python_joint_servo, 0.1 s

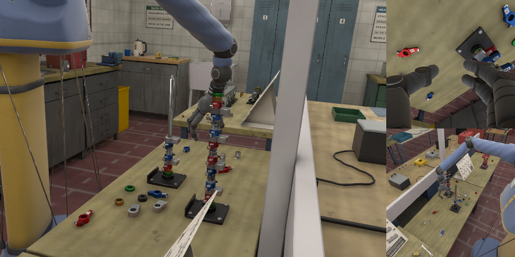R joints 87 44 -118 91 -59 12 -65, 720 -296 202, -19 20 -96, -91 -39 10, 42, tips 0 -33 176, 15 32 178, -15 32 178. Torso joints 907. Base. Camera 650 -1614 602, 2 96 -28, 100 -1 6
arm.servo_j([1.512, 0.763, -2.055, 1.588, -1.032, 0.217, -1.143])
arm.gripper.move(0.042)
arm.move_thumb(0.000, -0.033, 0.176)
arm.move_index(0.015, 0.032, 0.178)
arm.move_middle(-0.015, 0.032, 0.178)
torso.move(0.907)
base.move(0.000, 0.000, 0.000)

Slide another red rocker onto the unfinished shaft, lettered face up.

arm.servo_j([1.450, 0.714, -1.996, 1.560, -0.999, 0.066, -0.826])
arm.gripper.move(0.041)
arm.move_thumb(0.000, -0.034, 0.176)
arm.move_index(0.015, 0.031, 0.178)
arm.move_middle(-0.015, 0.032, 0.179)
